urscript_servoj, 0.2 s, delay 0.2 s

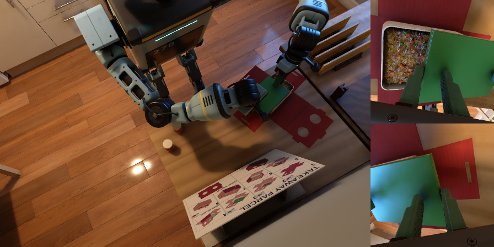R joints 91 -7 -62 74 -110 93 58, 470 154 100, -9 34 -93, 22 -91 -35, 26. L joints 83 71 -58 119 -86 78 60, 433 288 100, 9 -35 -93, 24 -90 37, 26. Torso joints 432. Base. Camera 804 -209 1038, -39 9 -91, 46 88 -11
servoj([1.5864, -0.1287, -1.0829, 1.2869, -1.9283, 1.6272, 1.0112]) # right
rq_move(195) # right
servoj([1.4454, 1.2394, -1.0168, 2.0853, -1.5097, 1.3630, 1.0392]) # left
rq_move(195) # left
set_torso([0.432])
set_base([0.000, 0.000, 0.0000])

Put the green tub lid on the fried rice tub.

servoj([1.6000, -0.2803, -1.0881, 1.1215, -1.9628, 1.5796, 0.9661]) # right
rq_move(199) # right
servoj([1.3944, 1.3842, -0.9974, 2.0799, -1.4325, 1.3059, 0.9143]) # left
rq_move(199) # left
set_torso([0.433])
